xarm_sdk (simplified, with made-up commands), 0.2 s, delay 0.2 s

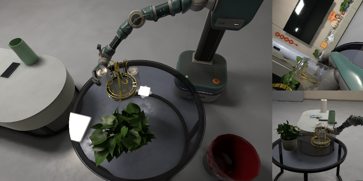R 497 -603 119, 61 77 18, 79 -62 -1, 66, tips 16 4 124, 21 85 125, 4 86 126, -13 86 122, -28 89 108. Camera 971 -235 808, -51 -20 -83, -26 96 -7
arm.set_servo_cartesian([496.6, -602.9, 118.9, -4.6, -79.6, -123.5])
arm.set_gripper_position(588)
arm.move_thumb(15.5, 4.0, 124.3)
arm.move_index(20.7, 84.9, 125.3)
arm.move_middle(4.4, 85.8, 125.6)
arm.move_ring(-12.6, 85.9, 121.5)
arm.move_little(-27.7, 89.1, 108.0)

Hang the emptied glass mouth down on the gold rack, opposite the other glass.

arm.set_servo_cartesian([495.8, -603.0, 115.9, -5.0, -79.7, -123.2])
arm.set_gripper_position(458)
arm.move_thumb(17.0, 48.8, 115.3)
arm.move_index(20.4, 61.7, 122.3)
arm.move_middle(4.8, 74.2, 123.8)
arm.move_ring(-13.1, 79.7, 121.9)
arm.move_little(-28.0, 88.7, 108.1)
